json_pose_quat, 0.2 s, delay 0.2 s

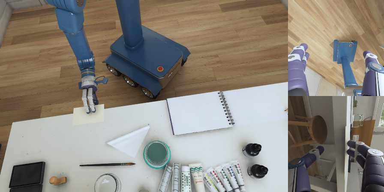R 317 -700 -21, 72 -63 -28, 21 -19 96, 55, tips 0 -38 145, 12 34 147, -12 34 147. L 547 225 418, 0 0 -100, 0 -100 0, 126, tips 0 75 145, 12 -74 147, -12 -74 147. Camera 719 -776 661, -35 33 -88, 79 61 -8
{"right": {"position": [0.317, -0.700, -0.021], "rotation": [0.545, 0.731, 0.327, 0.250], "gripper": 0.055, "thumb": [0.000, -0.038, 0.145], "index": [0.012, 0.034, 0.147], "middle": [-0.012, 0.034, 0.147]}, "left": {"position": [0.547, 0.225, 0.418], "rotation": [0.000, -1.000, 0.000, 0.002], "gripper": 0.126, "thumb": [0.000, 0.075, 0.145], "index": [0.012, -0.074, 0.147], "middle": [-0.012, -0.074, 0.147]}}

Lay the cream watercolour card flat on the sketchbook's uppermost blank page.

{"right": {"position": [0.316, -0.699, -0.017], "rotation": [0.545, 0.731, 0.326, 0.250], "gripper": 0.056, "index": [0.012, 0.035, 0.147], "middle": [-0.012, 0.036, 0.147]}, "left": {"rotation": [0.000, -1.000, 0.000, 0.001]}}
